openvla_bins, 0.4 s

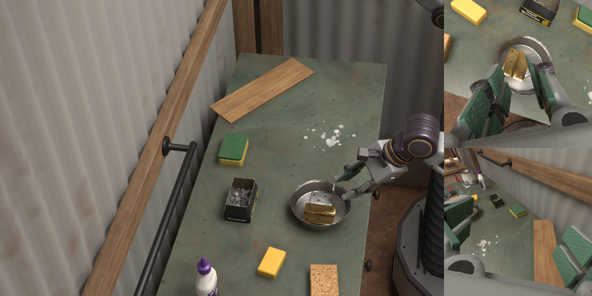R 288 -443 2016, -63 75 -21, -55 -23 80, 112. L 297 86 1719, -54 48 70, -35 -88 33, 33. Camera 1434, -8 -71 -70

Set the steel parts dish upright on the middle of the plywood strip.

128 128 128 128 128 128 255 136 152 137 129 130 110 76
